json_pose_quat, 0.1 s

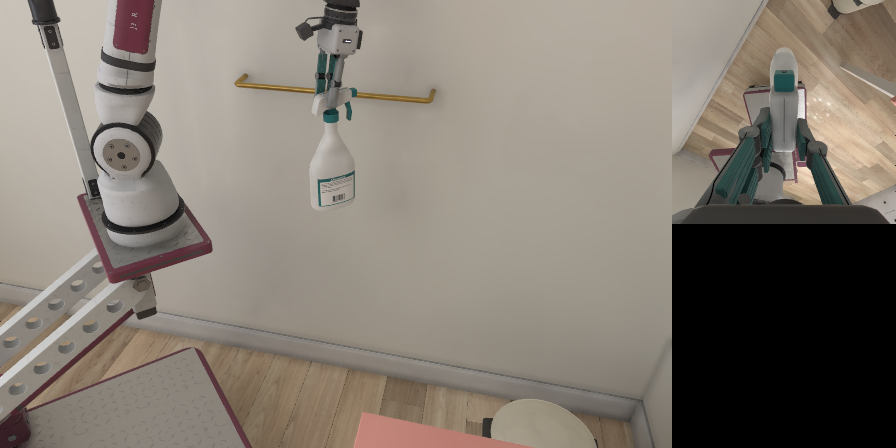R 679 -114 379, -16 2 -99, -10 -100 0, 24. Camera 140 -1052 783, 42 72 -55, 86 -51 0
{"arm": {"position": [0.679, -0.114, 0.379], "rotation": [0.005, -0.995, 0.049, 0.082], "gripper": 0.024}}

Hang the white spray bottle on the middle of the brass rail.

{"arm": {"position": [0.696, -0.070, 0.383], "rotation": [-0.002, -0.993, -0.083, 0.080], "gripper": 0.000}}
